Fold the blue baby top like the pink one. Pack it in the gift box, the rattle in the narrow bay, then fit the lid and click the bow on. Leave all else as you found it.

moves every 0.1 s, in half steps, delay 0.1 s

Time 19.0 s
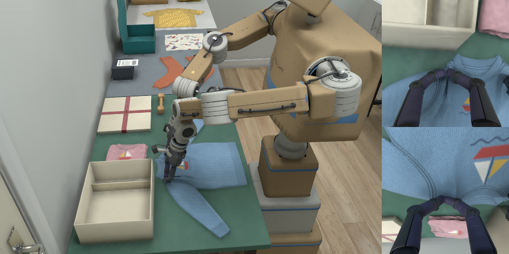C538 R472725496470595502493500400000t500492644i500503643e521630532 L474725461470595494481500598000t500510644i500493644e517626427

hold
hold
R504488502 L504492502
R506480502 L506484502
R508476504 L506478502
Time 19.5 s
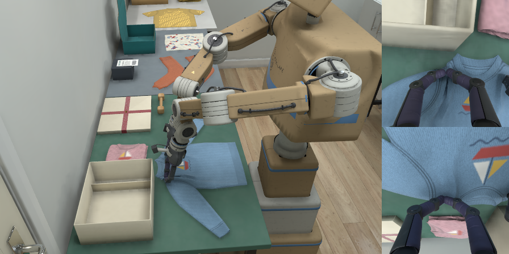C538 R472725496470595502493500400000t500492644i500503643e521630533 L474725461470595494481500598000t500509644i500493644e517625427

R508476506 L506476500
R510472506498498500500t500501502i500502504 L508472502502504500500
R512470506496496500500 L510468504504508502500
R510466508494494500500t500502501i500501503 L510468504506508502500
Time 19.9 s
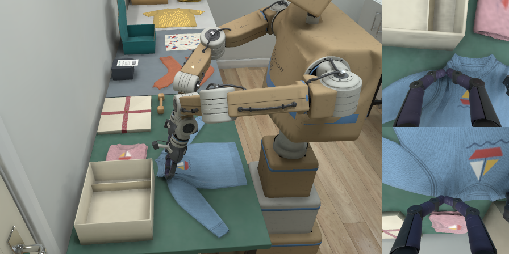C538 R473720497469595502493500400000t500492645i500504644e518626536 L475720461469595495482499598000t500510644i500493644e516622425

R512466508494494500500t500506497i500494497 L510466506506508500500
R512466508494496500500t500515493i500480490 L510466506506508500500
R512468508494496500500t500522488i500470481 L508468504506508500500
R508478506t500522487i500470480 L506480502
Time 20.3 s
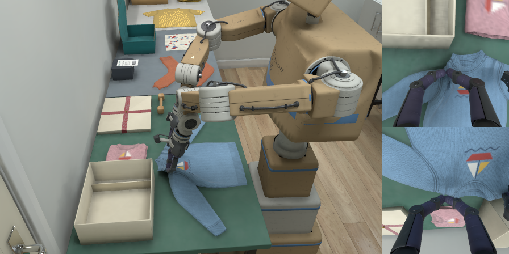C538 R475713498469595496497495400000t500493646i500504646e515622544 L476714462468595501488495599000t500510644i500493644e515617420

L504490500
hold
hold
R502498500
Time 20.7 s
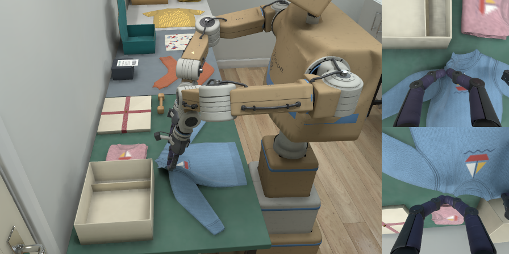C538 R476711498469595495498494400000t500494645i500504646e514620547 L477711463469595503490493599000t500510644i500494644e515615418

hold
hold
R496514500504502500500t500519489i500473482 L500506500
R490530498506506500500t500505495i500489492 L498512496
R490538498508508500500t500486500i500514500 L496514494
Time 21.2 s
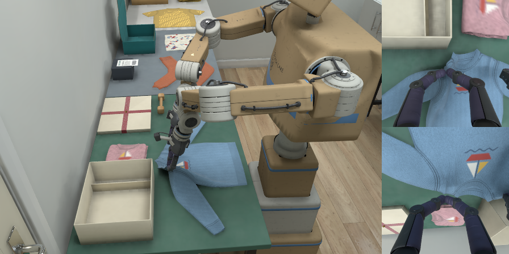C538 R474715498469595497496496400000t500493645i500504645e515623543 L477713462469595503490493599000t500510644i500494644e515617418

R490538498508506500500t500477501i500526502 L496514494
R494532500506504500500i500526503 L500512498
R500524500t500488500i500516501 L500510500500500502500
R502522502 L500508502
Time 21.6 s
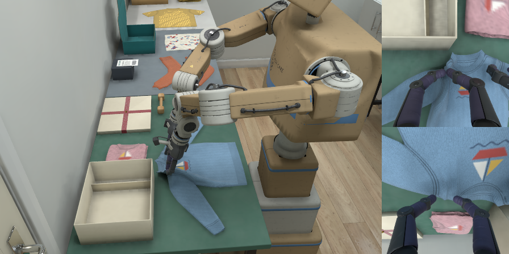C538 R473721498470595502493500400038t500472646i500527647e518627537 L476716462469595503490493599000t500510644i500494644e515618418

R504522502t500498500 L500508500
R504512502
R504502502 L502500500
hold
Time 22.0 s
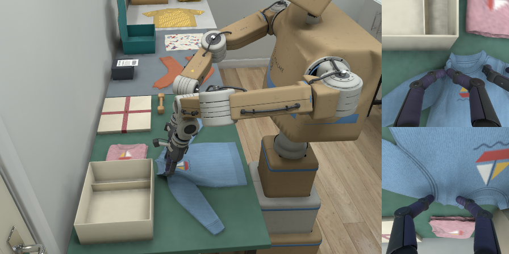C538 R473725498470595502493500400044t500469646i500529646e520630535 L475718462468595503490493599000t500510644i500494644e516620419

hold
R504500502t500505500i500496501
hold
R504502500t500505500i500496500
Rt500505500i500495500
R504502502t500505500i500495500
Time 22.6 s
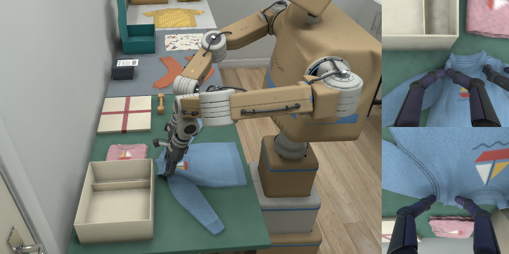C538 R473725497469595502493500400037t500473646i500527646e520631534 L475718462468595503490493599000t500510644i500494644e516620419

R504502500t500505500
R504504500t500505500i500496500
Rt500504500i500496500
R504504502t500504500i500496500
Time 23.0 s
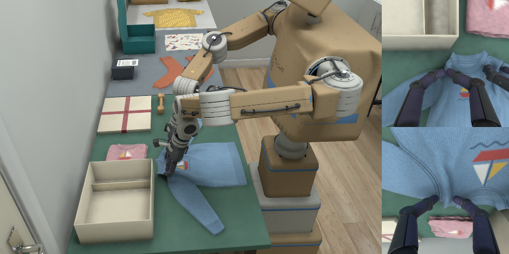C538 R472725497469595502493500400027t500479646i500523646e520631534 L475718462468595503490493599000t500510644i500494644e516620419

R504504500t500504500
Rt500504501i500496501
Rt500504501
Rt500504500i500496500
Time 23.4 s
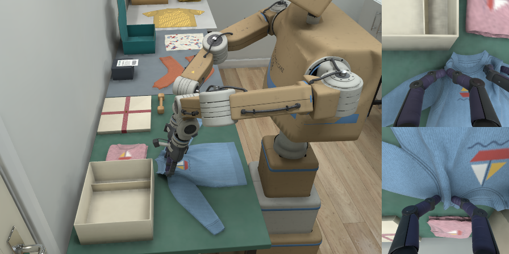C538 R472725496469595503493500400019t500483646i500519646e521631533 L475718462468595503490493599000t500510644i500494644e516620419

R504506502t500506500i500495500
hold
Rt500505500i500496500
Rt500505500i500496500
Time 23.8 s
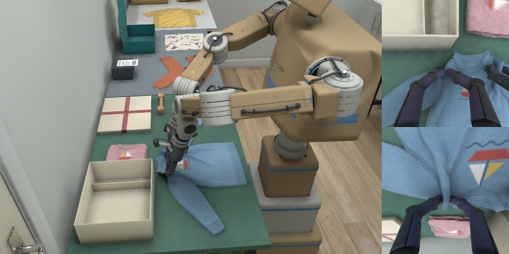C538 R472725496469595503493501400008t500489646i500514646e521631533 L475718462468595503490493599000t500510644i500494644e516620419

Rt500505500
Rt500504500i500496500
Rt500499500
R506502500t500501500i500500501
R506500502t500505498i500494498
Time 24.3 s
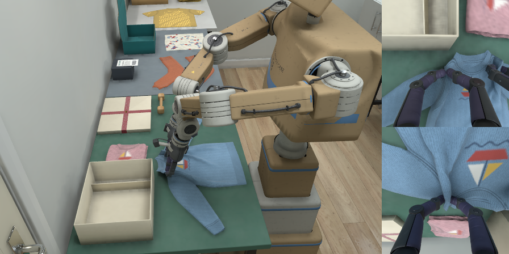C538 R472725496469595503493500400003t500493646i500512646e521631533 L475718462468595503490493599000t500510644i500494644e516620419

Rt500511495i500487494
R506498502t500515492i500479489
R506496502t500515492
R504494502i500479490
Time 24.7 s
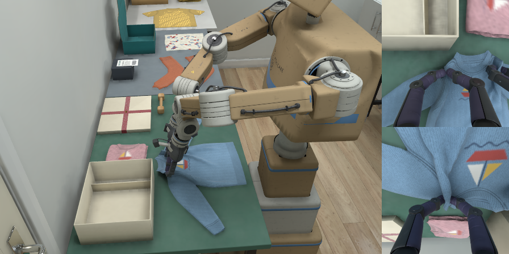C538 R472725496470595502493500400001t500493646i500511646e521631533 L475718462468595503490493599000t500510644i500494644e516620419

R506482502496498500500
R510470502492494500500
R512462502490492500500e477470539
R510464500492492500500
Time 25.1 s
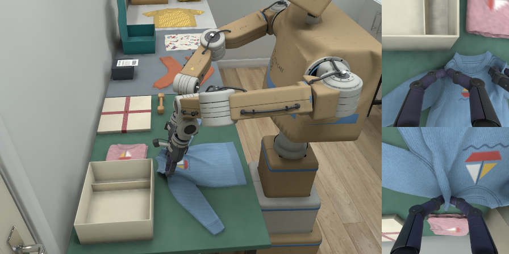C538 R473721496469595498496497400001t500493646i500511646e517627539 L475718462468595503490493599000t500510644i500494644e516620418

R508474500494496500500
hold
hold
hold
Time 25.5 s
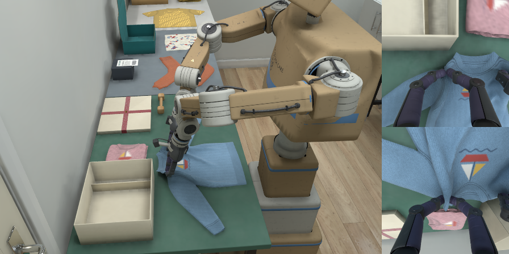C538 R474717496469595494498493400001t500493646i500511646e516624543 L475718462468595503490493599000t500510644i500494644e516620419

hold
hold
R512480504498496502500 L510478502502504502500
R520462507496494504500 L518462503504510504500
R524454509494494504500 L520454503506512506500
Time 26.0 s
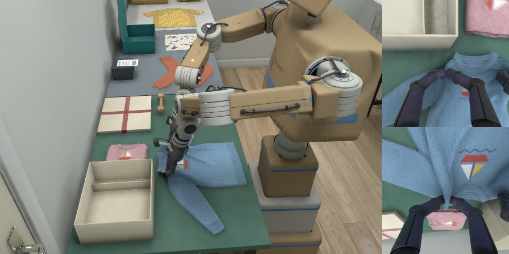C538 R475716496469595493499493400001t500493646i500511646e516623544 L476716462468595504491493599000t500510644i500494644e516619417

R524454507494492504500 L520454503506512506500
R522456507494492504500 L520454503504512504500
R522454507494494504500 L520454503504510504500
R522452507494496506500 L520452505506508506500
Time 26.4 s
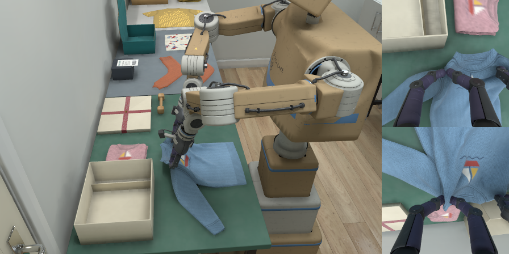C538 R480706497465593487506488401001t500493645i500511646e513616555 L480706463464593511502488599000t500510644i500494644e516611409

R522448507492496506500 L522448507506504508500
R522446509492496506500 L524448507506504508500
R522444511494498508500e499466526 L524446507506504508500
R522446509494498508500e499464520 L522444507506502508500
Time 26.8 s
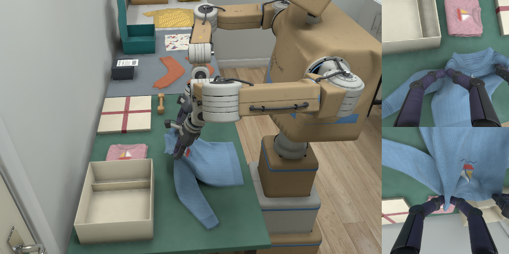C538 R484696498462590481509484402001t500494645i500511646e513612561 L484697464460590517506484599000t500510644i500494644e517606405

R522448507494498506500 L522446505506502508500
R522446509494496506500 L522448507506502508500
R524446509494496508500 L522446507504504508500
R522446507494498508500 L520446509504504508500
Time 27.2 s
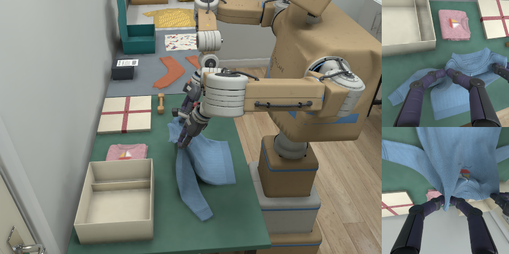C538 R488685500457587477512480403001t500494645i500511646e513605565 L488685465455587522508480598000t500510644i500494644e518600402

R518446507496498508500 L520446507504502508500
R518446507496498508500 L518446505504502508500
R516446505496498510500e510452508 L516446505502502510500
R516446507496498510500e516438505 L518446507502502510500
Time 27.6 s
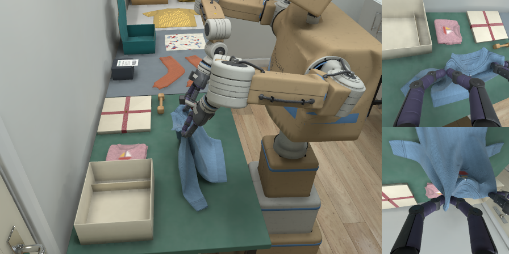C538 R492674501452583473515477404001t500494645i500511646e515598569 L492674467450583526512477597000t500510644i500494644e520592401

R518446507496498508500e516446507 L518446507502502510500
R518446507496498508500e516458511 L518446507504502508500t500482490
R516446505496496510500e520452511 L516444507504502508500
R506446506496496510500e525450515 L504446506502502510500
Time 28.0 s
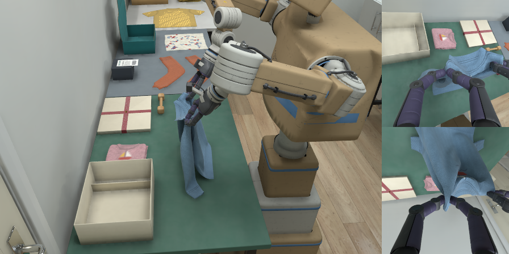C538 R495663503446579469518475405001t500494645i500511646e518586570 L495663468445578529515475596000t500510644i500494644e523584402

R494444504498498508500e523458521 L494444506502502510500
R486444506498498508500 L488444504502502510500
R486444506498498508500 L486444504502502510500
R488444506496498510500 L486444506502502510500
